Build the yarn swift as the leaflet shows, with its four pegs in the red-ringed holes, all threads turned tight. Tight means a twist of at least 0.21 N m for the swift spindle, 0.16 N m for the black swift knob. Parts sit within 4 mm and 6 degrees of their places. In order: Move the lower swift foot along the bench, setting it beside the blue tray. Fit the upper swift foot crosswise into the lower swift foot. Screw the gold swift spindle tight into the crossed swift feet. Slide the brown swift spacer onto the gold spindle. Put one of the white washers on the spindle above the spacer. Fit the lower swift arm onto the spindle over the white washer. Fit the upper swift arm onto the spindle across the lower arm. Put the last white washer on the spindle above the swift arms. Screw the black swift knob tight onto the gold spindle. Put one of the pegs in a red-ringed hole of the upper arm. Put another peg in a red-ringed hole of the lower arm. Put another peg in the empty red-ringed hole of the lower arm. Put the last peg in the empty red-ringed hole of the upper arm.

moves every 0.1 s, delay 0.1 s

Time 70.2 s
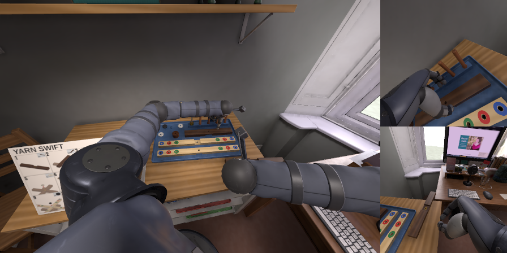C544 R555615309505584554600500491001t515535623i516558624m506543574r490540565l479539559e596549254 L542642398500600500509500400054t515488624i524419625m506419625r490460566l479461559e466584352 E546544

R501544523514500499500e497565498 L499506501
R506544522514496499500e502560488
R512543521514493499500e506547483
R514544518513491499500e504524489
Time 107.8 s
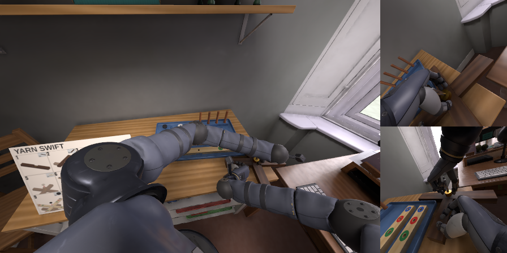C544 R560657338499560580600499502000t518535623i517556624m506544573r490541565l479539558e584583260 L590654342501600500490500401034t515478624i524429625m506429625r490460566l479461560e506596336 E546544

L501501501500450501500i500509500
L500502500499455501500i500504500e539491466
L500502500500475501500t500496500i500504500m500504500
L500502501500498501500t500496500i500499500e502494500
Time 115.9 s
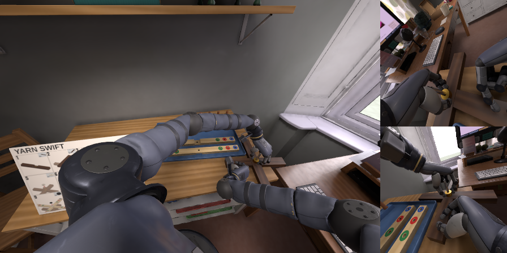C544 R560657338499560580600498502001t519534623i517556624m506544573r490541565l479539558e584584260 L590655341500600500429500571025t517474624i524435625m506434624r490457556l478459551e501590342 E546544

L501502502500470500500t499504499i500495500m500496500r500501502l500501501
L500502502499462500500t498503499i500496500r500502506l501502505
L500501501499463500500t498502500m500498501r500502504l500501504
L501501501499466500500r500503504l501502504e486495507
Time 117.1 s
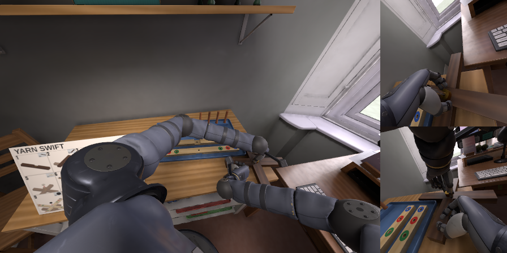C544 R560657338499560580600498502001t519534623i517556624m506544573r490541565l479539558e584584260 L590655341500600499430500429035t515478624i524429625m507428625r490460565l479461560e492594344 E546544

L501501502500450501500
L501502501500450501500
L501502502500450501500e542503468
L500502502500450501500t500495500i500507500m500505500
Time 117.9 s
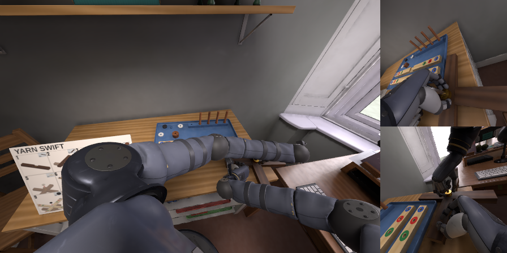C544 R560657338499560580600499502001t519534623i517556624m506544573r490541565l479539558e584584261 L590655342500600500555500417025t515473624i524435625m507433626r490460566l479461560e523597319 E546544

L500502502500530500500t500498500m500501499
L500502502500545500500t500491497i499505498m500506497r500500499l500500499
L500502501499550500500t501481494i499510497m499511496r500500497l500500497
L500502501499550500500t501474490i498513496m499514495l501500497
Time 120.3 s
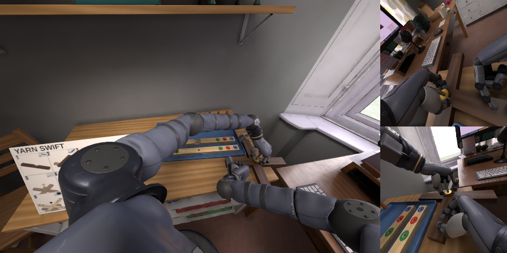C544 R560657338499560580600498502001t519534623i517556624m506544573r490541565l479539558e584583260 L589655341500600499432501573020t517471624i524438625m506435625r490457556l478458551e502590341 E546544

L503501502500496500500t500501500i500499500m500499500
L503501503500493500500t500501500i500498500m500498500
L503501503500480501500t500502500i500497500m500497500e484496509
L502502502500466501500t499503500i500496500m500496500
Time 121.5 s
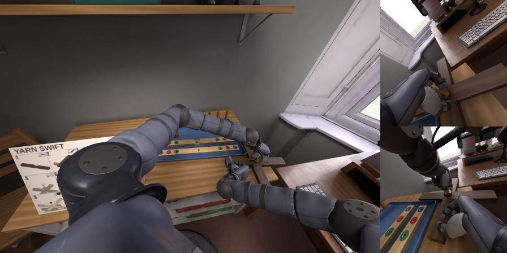C544 R560657338499560580600499502001t519534623i517556624m506544573r490541565l479539558e584583260 L589655341500600500404500473034t515478624i524429625m506428625r490459565l478461559e489586348 E546544

L501501502500452500500r500501501
L501501502500450500500
L501501502500450501500e533513478
L501502502500450501500
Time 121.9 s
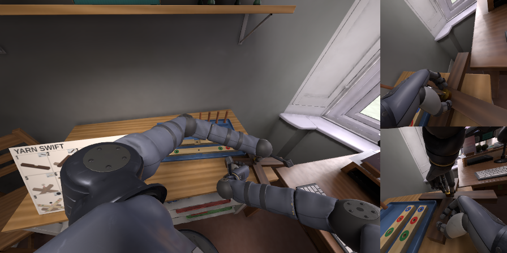C544 R560657338499560580600499502001t519534623i517556624m506544573r490541565l479539558e584583260 L590655341501600500444500417034t515478624i524429625m506428625r490460566l478461559e496594343 E546544

L501502501500450501500
L501502501500450501500e541505468
L501502501500450501500t500493500i500506500m500505500
L500501501500450501500t500491500i500509500
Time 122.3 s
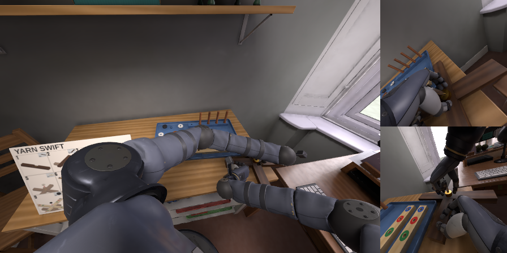C544 R560657338499560580600499502001t519534623i517556624m506544573r490541565l479539558e584584260 L590655342501600500514500401034t515478624i524429625m506429625r490460566l478461559e511597331 E546544

L499502500499460501500t500496500i500504500m500505500e534490471
Lt500502500i500504500m500505500
L500501502500506501500t500497499i499502499m500503499
L501502502500530500500t501485496i498507498m500507497r500499498l501499498e477501525
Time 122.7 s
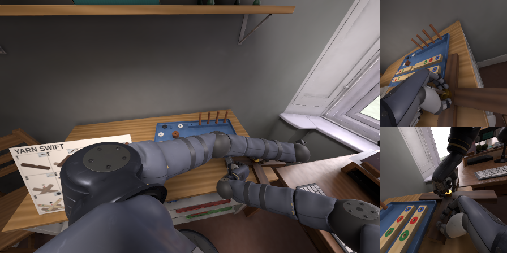C544 R560657338499560580600499502001t519534624i517556624m506544573r490541565l479539558e584584261 L589655342500600500554500416024t515473624i524435625m506434626r490460566l478461559e524595320 E546544

L501502501500545500500t502479494i498510497m500509496r500500497
L500502501499550500500r500500497l501499497
L500502502499550500500t501479493i499510497m499510496r500500497
L500502502500550500500t501476491i498511496m499511495r500500497l500500498
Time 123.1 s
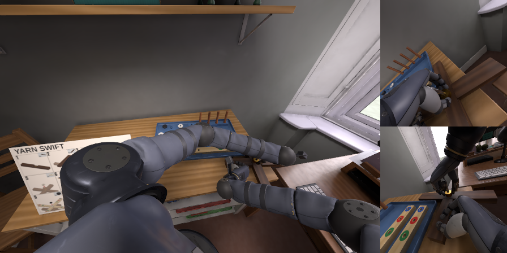C544 R560657338499560580600499502001t519534623i517556624m506544573r490541565l479539558e584584260 L590655341500600500493500400020t516471624i524436625m506435625r490460563l479460557e512595332 E546544

L501502502500550500500t501473490i498513496m499513495r500500497l500500498
L501501502499550500500m500512495r500500497l500500498
L501501503499549500500t501474490l500499498e470485520
L501502503499548500500t501475490i498512496r500499497l500499498
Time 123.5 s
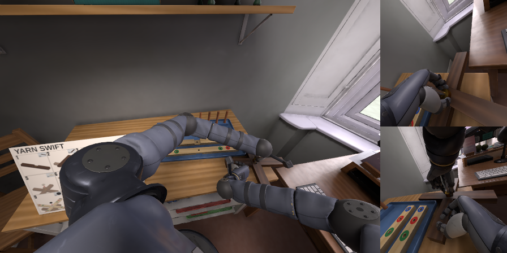C544 R560657338499560580600498502001t519534623i517556624m506544573r490541565l479539558e584583260 L590655341499600500427500431019t516470624i523437625m505435625r490460559l479460554e496592343 E546544

L501502503499545500500t501477492i499510497m500510496l500499498
L501502503499538499500t500478492l500499498e493484508
L502502503499533499500t500479493m500509496r499499499
L502501503500531500500i498509497
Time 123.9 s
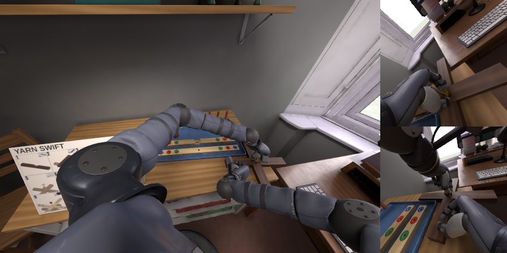C544 R560657338499560580600498502001t519534623i517556624m506544573r490541565l479539558e584584260 L589655341499600500401499486019t516470624i524437625m505435625r490459557l478458552e490585348 E546544

L502501503500531500500t500480493m500509497r499499499
L503501503499531500500r500499499
L503501503499531499500t499480493m500508497
L503501503499536499500r500499499
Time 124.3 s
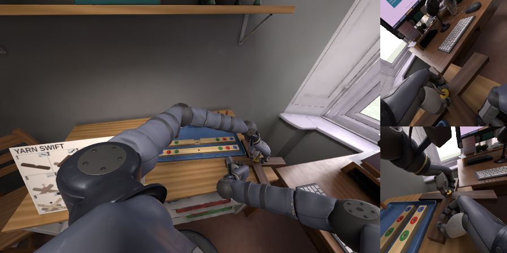C544 R560657338499560580600498502001t519534623i517556624m506544573r490541565l479539558e584584260 L589655341499600500405499532020t516471624i523437625m505435625r490458556l478458551e492584348 E546544

L503501503499541500500
L503501502499533500500
L503501501499516500500
Lt498479493
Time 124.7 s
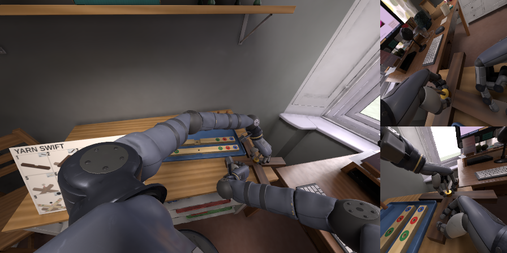C544 R560657338499560580600498502001t519534623i517556624m506544573r490541565l479539558e584584261 L589655342500600500431500573020t516471624i523437625m505435625r490457556l478458551e501589342 E546544

hold
hold
L503501501500499500500t499490498i500504499m500504499
L503501501500497500500t500501500i500499500m500499500
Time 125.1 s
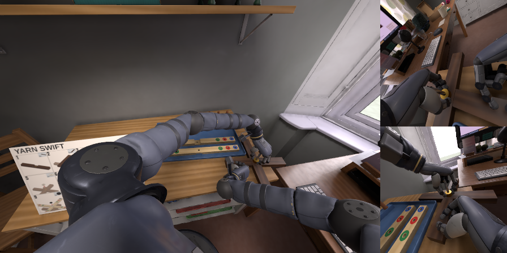C544 R560657338499560580600498502001t519534623i517556624m506544573r490541565l479539558e584584260 L589655341500600500432500573020t516471624i523437625m505435625r490457556l478458551e502589342 E546544

L503501502499496500500t500501500i500498500m500498500
L503501502499495500500t500502500i500497500m500497500
L502501502500486500500t500503500i500496500m500496500
L501502501500471501500t499504499i500495500m500496500r500502502l500501502
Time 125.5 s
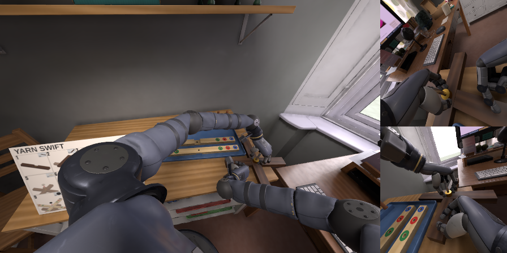C544 R560657338499560580600499502001t519534624i517556624m506544573r490541565l479539558e584584260 L590655342500600500427500568026t517475624i524434625m506433625r490457556l478458551e501589342 E546544

L500502501499463500500t498504499r500501503l501502503
L500501501499464500500t499502500m501498500r500500505l501502506
L501501501500467500500i500499500r500501506l500500504
L501502501500469500500r500501503l500501503
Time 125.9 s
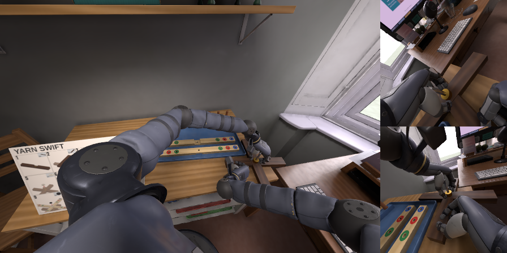C544 R560657338499560580600498502001t519534623i517556624m506544573r490541565l479539558e584584260 L590655342500600500403500525034t516478624i524430625m506429625r490458560l479460555e492587347 E546544

L501501501499469500500r500500502l500500502
L501501502499468500500r500500502
L501501502500467500500l501500502
L501502501500461500500r500500502
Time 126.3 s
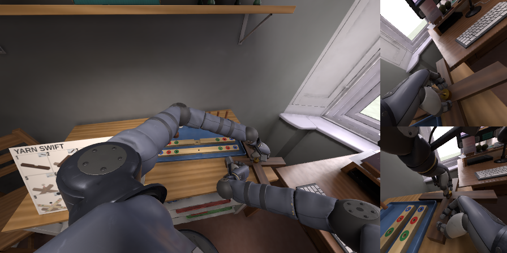C544 R560657338499560580600499502001t519534623i517556624m506544573r490541565l479539558e584584260 L590655341500600500402500479034t516478624i524429625m506429625r490459564l478460558e489585349 E546544

L502502502500454500500t499500500r500500502
L502501502500451500500
L501501502500450500500
L501502502500450501500e535512477
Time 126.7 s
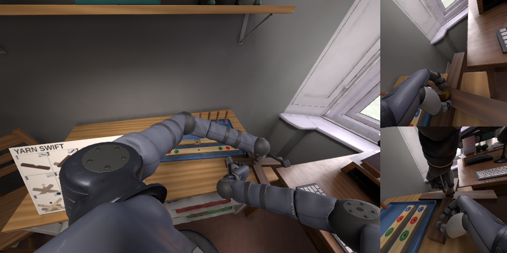C544 R560657338499560580600499502001t519534624i517556624m506544573r490541565l479539558e584583260 L590655341500600500436500423034t515478624i524429625m506429625r490459566l479461559e495592344 E546544

L501502501500450501500
L501501501500450501500
L500502501500450501500t500497500i500502500m500503500
L500502501500450501500t500490500i500509500m500504500e541499463
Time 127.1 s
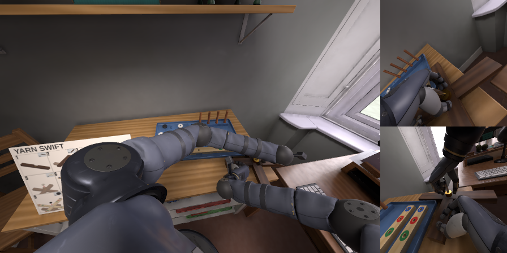C544 R560657338499560580600499502001t519534624i517556624m506544573r490541565l479539558e584583260 L590655342501600500505500400034t515478624i524429625m506429625r490459566l479461559e509597333 E546544

L500502501500453501500t500496500m500504500
L501502500500470501500t500496500i500504500m500504500e526489477
L500503500499493501500t501501500i500499500m500504500
L500503501499519500500t501496499i499502499m500502499
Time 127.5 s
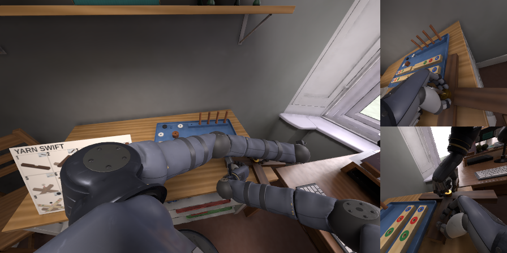C544 R560657338499560580600499502001t519534624i517556624m506544573r490541565l479539558e584584261 L590655342500600501556501417024t514473624i524435625m507433625r490459566l479461559e524595320 E546544

L500503502499539500500t502485496i498508498m499507497r500500498l500500498e470501532
L500503502500548500500t502475491i498514496m499511495r500500497
L500503501500550500500t501479493i499511497m500509497l501500497
L500503501499550500500t501478493i499511497r500500497
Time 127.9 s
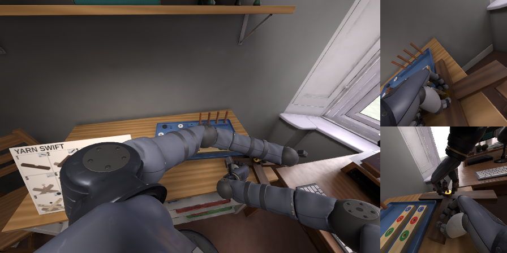C544 R560657338499560580600499502001t519534624i517556624m506544573r490541565l479539558e584584260 L590656341500600500503500400020t516471624i524437625m506435624r490459564l479461557e514595330 E546544

L501503502499550500500t502476491i498512496m500510496r500500497l501499498
L501503502500550500500t502474490i497513496m499511496l500500498
L501503502500550500500t502475491r500500497l500500498e468488521
L501503503499549500500t502476491i498512496m500510496l500500498
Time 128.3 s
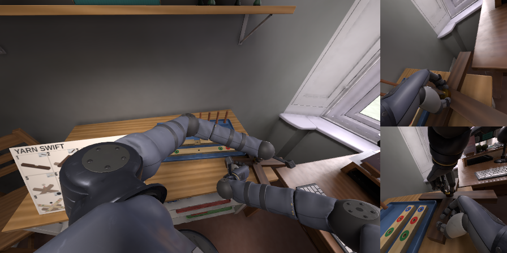C544 R560657338499560580600498502001t519534623i517556624m506544573r490541565l479539558e584584260 L590656341500600501434500425019t515470624i523437625m506435624r490459561l479460555e498592342 E546544

L501503503499547500500t502477492m500509497r500499497l500499498
L501503503499541500500
L501503503499535500500t501479493i499511497m500508497r500499498l500499498e498485506
L502503503499531500500
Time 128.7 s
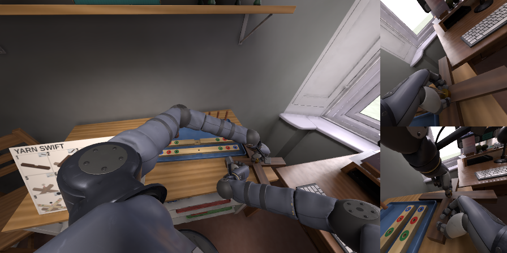C544 R560657338499560580600498502001t519534623i517556624m506544573r490541565l479539558e584584260 L590656341499600500402499480020t516471624i523437625m505435624r490459558l479459552e490586348 E546544

L502503503500530500500t500480493i498510497m501507497r499499499l500499499
L502503503500530500500i498510497
L502503503499530500500t499481494m500506498r499499499
L503503503499532500500r500499499
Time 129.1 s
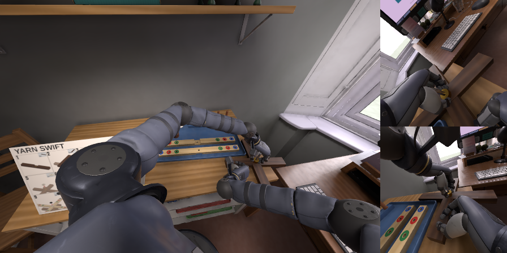C544 R560657338499560580600498502001t519534623i517556624m506544573r490541565l479539558e584584261 L589656341499600501403499524020t516471624i524437625m506435624r490458556l478458551e491583349 E546544

L503503503499537500500e521522483
L503503502499540500500
L502503501499529499500t498480493
hold
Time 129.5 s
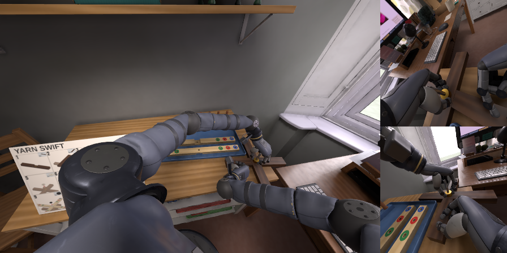C544 R561657338499560580600498502001t519534623i517557624m506544573r490541565l479539558e585583261 L590655341500600500428500570020t517471624i524437625m506436624r490457556l478458551e500590343 E546544

hold
Lt498478493m500506498
Lt498481494i499509497m500505498
L503502502499499501500t499492498i499504499m500502499
L503502502499497501500t500501500i500499500m500499500
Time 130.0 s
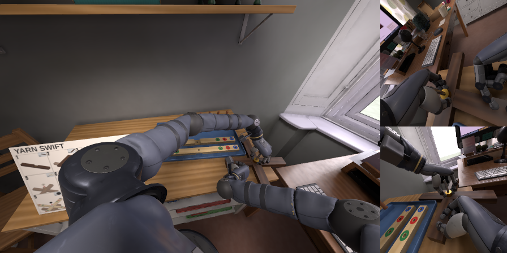C544 R560657338499560580600498502001t519534624i517556624m506544573r490541565l479539558e584583260 L589655341501600500432500573020t517471624i524437625m506436624r490457556l478458551e502590341 E546544

L503502501500496500500t500502500i500498500m500498500
L502502502500495500500t500502500i500497500m500497500
L502502502500484501500t499503500i500496500m500496500
L501502502500470501500t499504500i500494500m500496500r500500503l501502502
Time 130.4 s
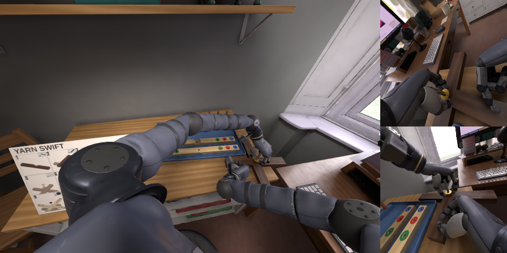C544 R560657338499560580600498502001t519534624i517556624m506544573r490541565l479539558e584583260 L590655341500600500428500570025t517474624i524435625m506434624r490457556l478458551e501590342 E546544

L500501501500463500500t498504500m500497501r500501504l500501503
L500500501499463499500t499502500r500502507l501502506
L501500501499465499500t499500500l500501504e485498506
L501502500499466500500m500499500r500499503e488511499
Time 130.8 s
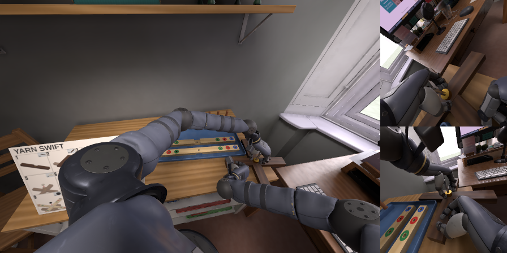C544 R560657338499560580600498502001t519534624i517556624m506544573r490541565l479539558e584583260 L590655342500600501404499528034t516478624i524429625m506429625r490458560l478460554e491588347 E546544

L501502500499463500500r500500502l500500502e491527491
L501501502500458500500r500500502e496536484
L501501503501454500500
L502501503500449500500l501500501
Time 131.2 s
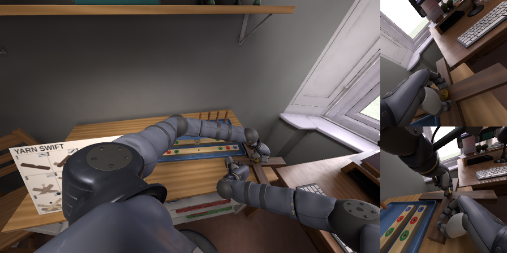C544 R560657338499560580600499502001t519534624i517556624m506544573r490541565l479539558e584583260 L589655341500600500404500474034t515478624i524429625m506428625r490459564l478461558e487598344 E546544

L502501503500446500500r500501501
L501502502500445501500
L501502502500445501500t500495500i500505500m501505500l500500501
L501502501500444501500e546504467
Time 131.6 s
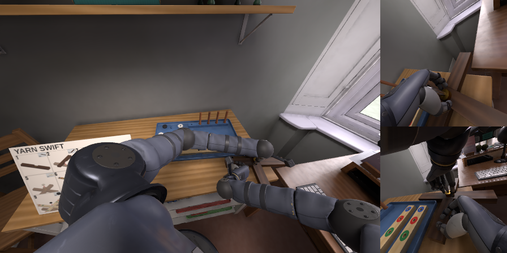C544 R560657338499560580600499502001t519534624i517556624m506544573r490541565l479539558e584583260 L590655342501600499449500414034t515478624i524429625m506428625r490460566l479461559e496607334 E546544

L500502500500453502500i500505500m500505500
L500502501t500496500i500505500m500505500
L500503501500501502500t500496500i500504500m499500500
L500503502500521501500t500499500
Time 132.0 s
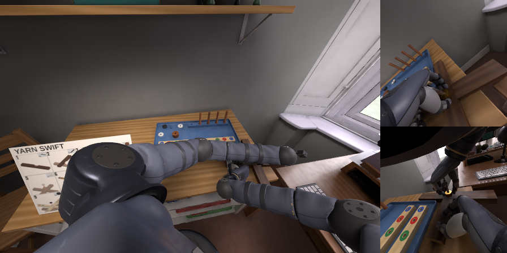C544 R560657338499560580600499502001t519534624i517556624m506544573r490541565l479539558e584583261 L590655342501600500508500400024t515473624i524435625m506433626r490460566l479461560e510608324 E546544

L500503501500534500500t500492498i499503499m500505498r500500499l500500499
L499503502500539500500t501481494i498508497m500510496r500500497l500500497e468497525
L499503502500540501500t501473490i498512496m500514495l501500497
L500503502499539501500t499475491m500512496r500500497
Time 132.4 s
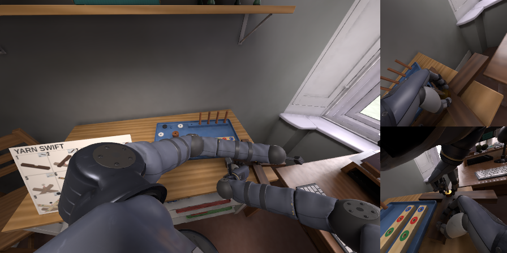C544 R560657338499560580600499502001t519534624i517556624m506544573r490541565l479539558e584584260 L590656341500600500467501406020t518471624i523437625m506435625r490460565l478461559e501608331 E546544

L500502502499533500500i499512496m500512496r500500497l501499498
L500502502499519499500t497476491l501500498
Lt496478492i498510497m500510496r500500497l500500498
Lt494480493i498509497r500500497l500500498
